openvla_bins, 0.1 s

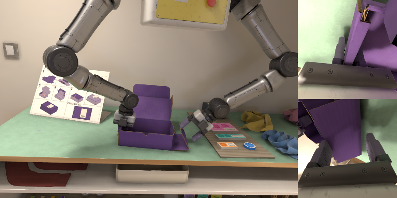R 185 152 934, -72 65 25, 69 70 17, 76. L -127 161 957, -20 94 29, 98 21 0, 14. Base. Camera 466, 7 -95 -29

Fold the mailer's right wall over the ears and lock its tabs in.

118 125 128 128 129 126 205 128 128 128 128 128 128 19 128 128 128
